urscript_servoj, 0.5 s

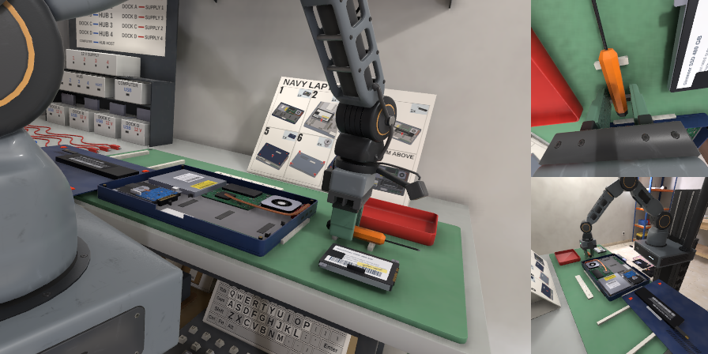R joints 12 44 97 0 39 -113, 535 -98 29, 0 0 -100, -98 -19 0, 32. Torso joints 540. Base. Camera -6 -317 257, 78 57 -27, 62 -78 12
servoj([0.2020, 0.7670, 1.6857, -0.0022, 0.6878, -1.9637])
rq_move(169)
set_torso([0.540])
set_base([0.000, 0.000, 0.0000])

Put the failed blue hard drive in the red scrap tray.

servoj([0.1941, 0.7008, 1.7034, -0.0032, 0.7357, -1.9551])
rq_move(216)
